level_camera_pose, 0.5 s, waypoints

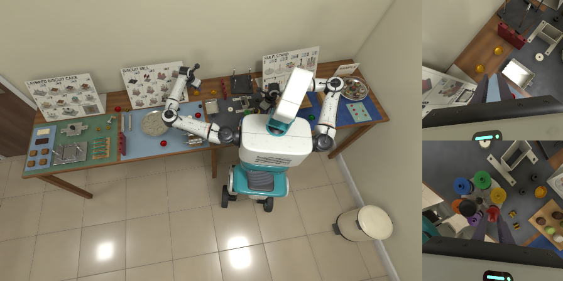R 330 1247 818, -2 100 1, 71 0 70, 26. L -113 1211 1015, 21 93 31, 83 0 -56, 26. Base. Camera 2175, -1 89 45, 100 2 0
R583812455498600501571500570026 L472803504521593531583500444026 B500500500

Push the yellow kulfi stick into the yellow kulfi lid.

R596797459498600501571500570032
